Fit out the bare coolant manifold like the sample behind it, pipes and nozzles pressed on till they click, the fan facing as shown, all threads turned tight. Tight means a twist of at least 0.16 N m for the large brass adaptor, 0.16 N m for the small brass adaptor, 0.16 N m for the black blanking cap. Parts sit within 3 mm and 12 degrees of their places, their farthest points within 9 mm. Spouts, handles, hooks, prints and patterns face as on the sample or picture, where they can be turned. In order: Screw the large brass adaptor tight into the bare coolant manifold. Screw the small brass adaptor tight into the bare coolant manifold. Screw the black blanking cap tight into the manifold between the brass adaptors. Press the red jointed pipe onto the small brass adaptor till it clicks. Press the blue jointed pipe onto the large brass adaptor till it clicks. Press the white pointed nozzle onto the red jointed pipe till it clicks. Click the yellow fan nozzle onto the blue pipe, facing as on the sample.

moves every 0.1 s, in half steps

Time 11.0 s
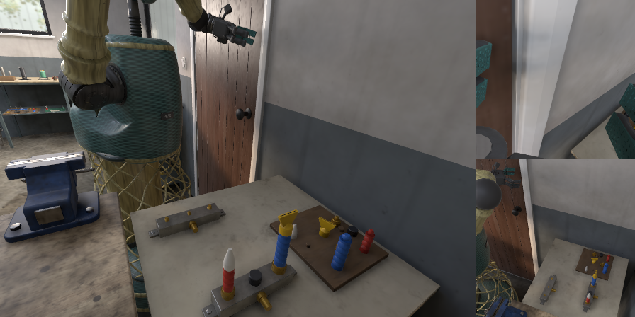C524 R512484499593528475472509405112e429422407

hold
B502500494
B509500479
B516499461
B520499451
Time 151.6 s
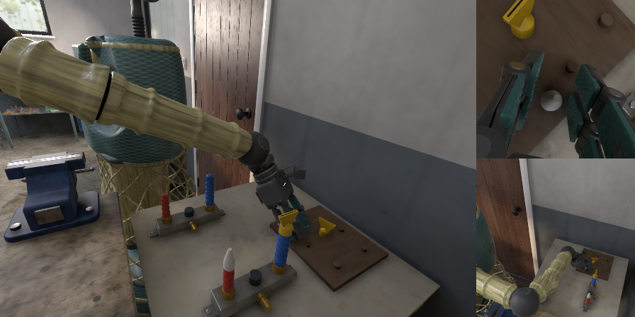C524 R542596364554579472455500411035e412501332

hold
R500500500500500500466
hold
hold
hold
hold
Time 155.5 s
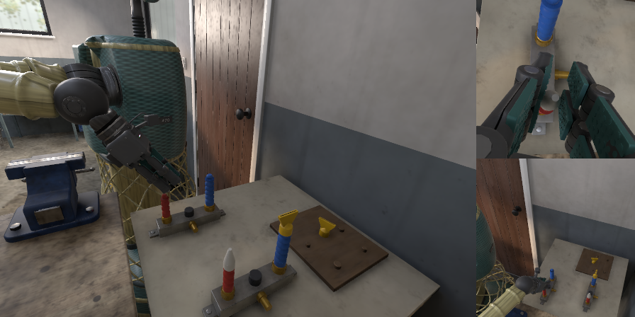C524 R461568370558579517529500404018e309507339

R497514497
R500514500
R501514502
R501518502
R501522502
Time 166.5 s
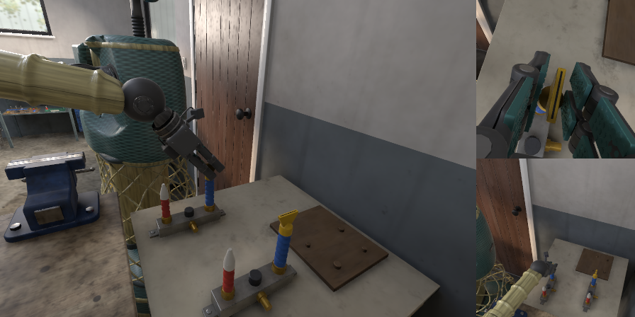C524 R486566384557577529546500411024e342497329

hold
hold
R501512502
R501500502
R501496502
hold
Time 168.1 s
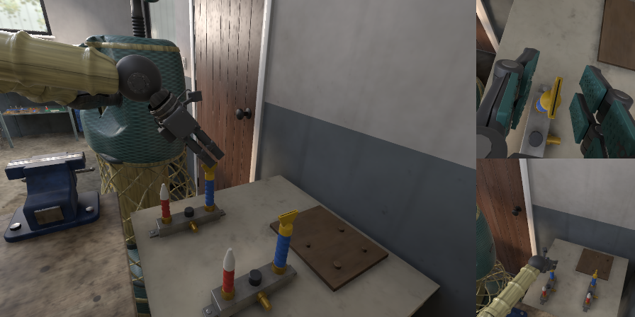C524 R484556385556578529546500411043e339494331

R480436514
R482444512
R483452511e479496507
R488466507
R495486504
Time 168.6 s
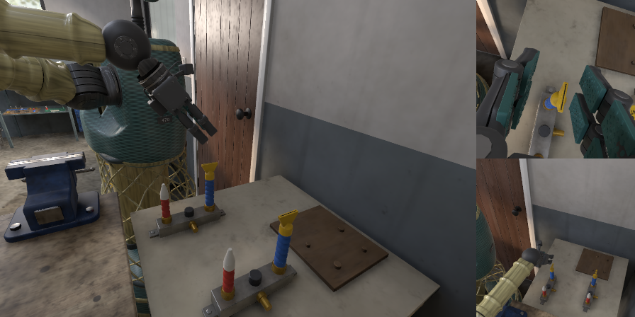C524 R479542388556578529546500411043e333491333

hold
hold
hold
hold
hold
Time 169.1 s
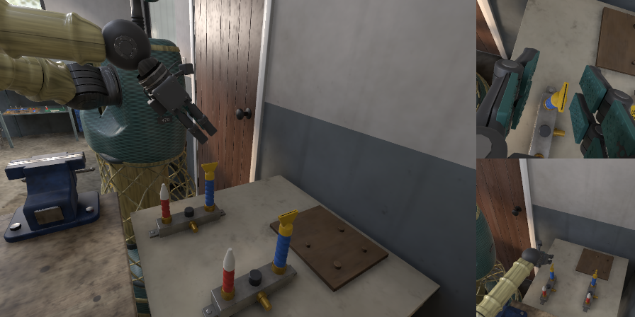C524 R479542388556578529546500411043e333491333

hold
hold
hold
hold
hold
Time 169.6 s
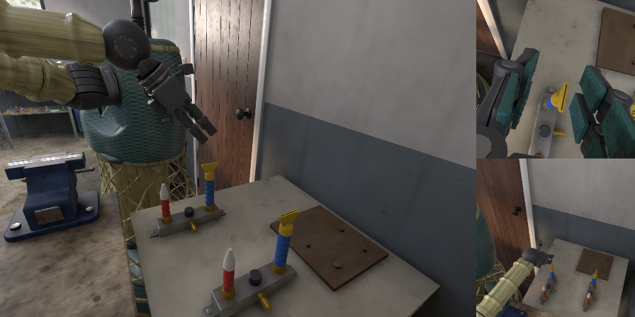C524 R479542388556578529546500411043e333491333

done
